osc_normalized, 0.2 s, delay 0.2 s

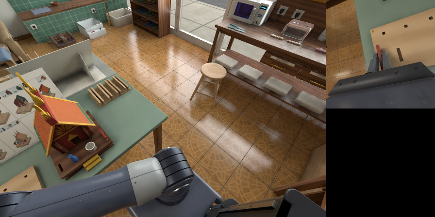R 431 598 48, 61 -1 -79, -2 -100 0, 13. Base. Camera -6 103 684, 43 -43 -79, -70 -71 0

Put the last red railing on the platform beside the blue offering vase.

[-0.002, 0.004, 0.043, 0.000, 0.000, 0.000, 1.00, 0.000, 0.000, 0.000]
